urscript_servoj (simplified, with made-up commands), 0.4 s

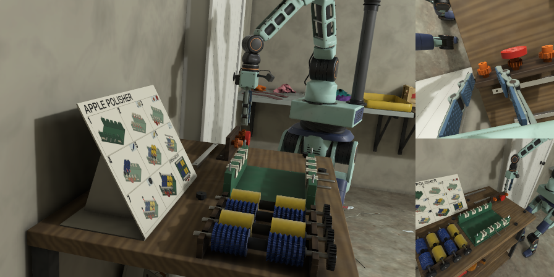R joints -4 24 -34 119 21 42 29, 402 -178 121, 1 0 -100, 96 29 1, 50. Torso joints 367. Base. Camera 1805 445 400, -85 -47 -23, -50 86 7
servoj([-0.0624, 0.4221, -0.6008, 2.0789, 0.3613, 0.7360, 0.5063])
rq_move(163)
set_torso([0.367])
set_base([0.000, 0.000, 0.0000])

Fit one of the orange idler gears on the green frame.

servoj([0.0016, 0.5157, -0.5290, 2.1037, 0.4472, 0.6265, 0.4311])
